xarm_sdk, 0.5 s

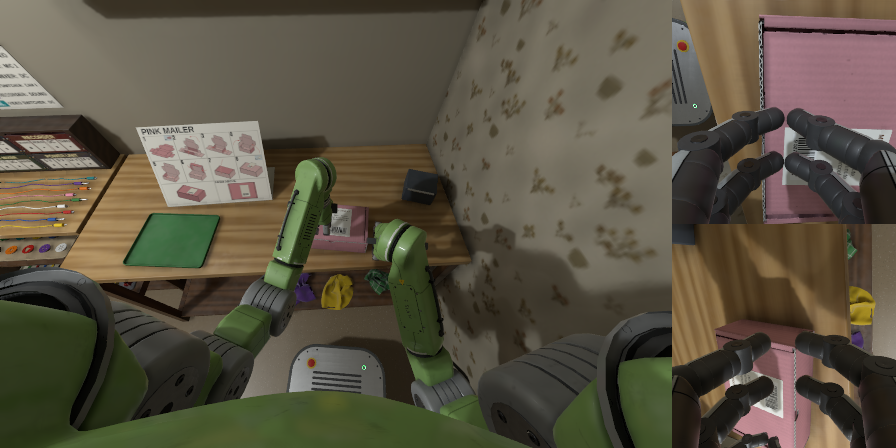R 441 -104 169, 50 -1 -87, -87 2 -50, 16, tips 19 -16 146, 18 16 146, -18 16 146, -18 -16 146. L 503 76 125, 7 -1 -100, 100 -3 7, 1, tips 19 9 145, 18 -8 147, -18 -7 147, -18 9 146. Base. Camera 103 4 776, 54 4 -84, 7 -100 0
right.set_servo_cartesian([440.7, -104.3, 168.7, -150.1, 0.3, -91.2])
right.set_gripper_position(110)
right.move_thumb(18.5, -16.4, 146.2)
right.move_index(18.4, 16.0, 146.2)
right.move_middle(-18.4, 16.2, 146.2)
right.move_ring(-18.4, -16.2, 146.3)
left.set_servo_cartesian([502.7, 76.4, 125.1, 176.1, 0.3, 88.5])
left.set_gripper_position(7)
left.move_thumb(18.6, 9.2, 145.2)
left.move_index(18.4, -7.9, 146.7)
left.move_middle(-18.4, -7.3, 146.6)
left.move_ring(-18.4, 8.7, 145.7)
base.move(0.0, 0.0, 0.0)

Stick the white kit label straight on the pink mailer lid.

right.set_servo_cartesian([440.6, -103.6, 168.4, -150.1, 0.2, -91.2])
right.set_gripper_position(112)
right.move_thumb(18.5, -15.7, 146.6)
right.move_index(18.4, 15.7, 146.1)
right.move_middle(-18.4, 16.6, 145.9)
right.move_ring(-18.4, -16.8, 146.1)
left.set_servo_cartesian([473.1, 189.1, 158.7, 169.3, 0.2, 88.8])
left.set_gripper_position(17)
left.move_thumb(18.7, 13.2, 146.7)
left.move_index(18.4, -6.9, 147.7)
left.move_middle(-18.4, -6.7, 146.8)
left.move_ring(-18.4, 6.5, 146.5)
base.move(0.1, 0.0, 0.0)
